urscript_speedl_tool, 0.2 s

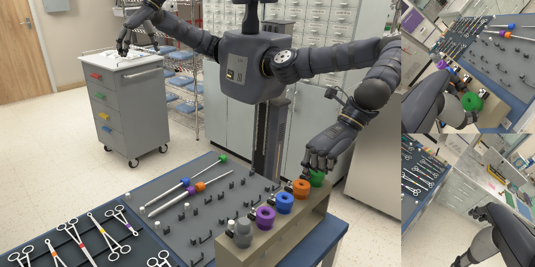R -203 196 977, 0 100 0, -83 0 -56, 96, tips 15 -12 123, 21 106 124, 4 106 125, -13 107 122, -28 104 102. L 281 435 606, 0 100 0, 93 0 37, 23, tips 15 -21 124, 14 -73 125, 7 -45 63, -10 -42 56, -22 -41 51. Base. Camera 590, -1 46 89, 100 3 0

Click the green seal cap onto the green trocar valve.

speedl(in_tool([0.000, 0.000, 0.000, 0.00, 0.00, 0.00]), a=5) # right
rq_move(0) # right
set_thumb([0.000, 0.000, 0.000]) # right
set_index([0.000, 0.000, 0.000]) # right
set_middle([0.000, 0.000, 0.000]) # right
set_ring([0.000, 0.000, 0.000]) # right
set_little([0.000, 0.000, 0.000]) # right
speedl(in_tool([0.000, -0.001, -0.047, 0.00, 0.00, 0.00]), a=5) # left
rq_move(184) # left
set_thumb([-0.005, 0.004, 0.000]) # left
set_index([-0.002, -0.009, 0.000]) # left
set_middle([0.000, 0.000, 0.000]) # left
set_ring([0.000, 0.000, 0.000]) # left
set_little([0.000, 0.000, 0.000]) # left
set_base([0.000, 0.000, 0.00])
